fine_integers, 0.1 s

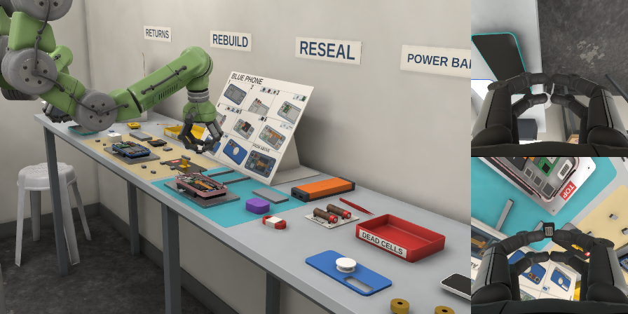R 496 -181 84, 11 9 -99, -64 77 0, 11, tips 18 -14 131, 18 13 131, -18 8 129, -18 -8 128. L 316 545 59, 1 24 -97, -100 3 0, 4, tips 18 10 130, 18 -10 131, -18 -10 131, -18 10 131. Base. Camera -262 -1407 485, 56 78 -28, 81 -58 0
49610,-18132,8356,-10161,28309,652,1097,1810,-1355,13108,1842,1342,13118,-1842,760,12860,-1842,-800,12808,31602,54476,5874,-20636,21186,2537,396,1820,995,13043,1842,-1001,13051,-1842,-1001,13062,-1842,959,13057,0,0,0

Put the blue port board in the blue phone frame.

49638,-18199,8326,-10160,28306,691,0,1810,-755,12808,1842,392,12669,-1842,512,12763,-1842,-568,12746,31626,54414,5918,-20626,21178,2562,418,1822,999,13046,1842,-981,13055,-1842,-943,13052,-1842,944,13045,-302,1341,1
